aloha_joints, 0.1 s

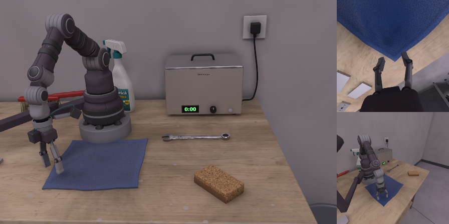R joints 58 43 0 98 0 39 19, 151 -241 55, 0 0 -100, 98 22 0, 44. Camera 871 -451 497, -70 58 -41, 66 75 -5
[1.016, 0.750, 0.003, 1.705, -0.003, 0.685, 0.340, 0.48]

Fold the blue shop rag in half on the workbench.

[1.020, 0.796, 0.000, 1.700, -0.005, 0.644, 0.335, 0.48]
